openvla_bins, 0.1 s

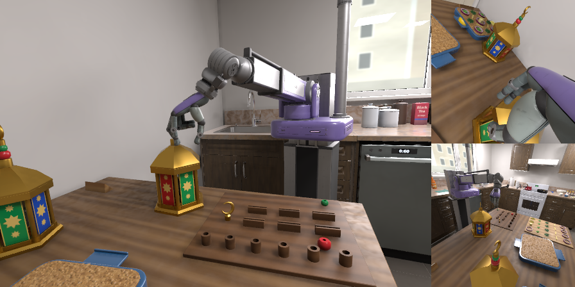R -81 -10 647, 5 98 19, -100 4 5, 40, tips 15 20 122, 23 75 123, 6 75 123, -8 31 78, -18 32 70. Base. Camera 1200, -6 -98 -19

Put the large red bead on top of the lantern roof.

140 136 115 128 132 129 109 128 128 128 128 128 128 128 128 128 128 128 128 128 128 128 128 128 128
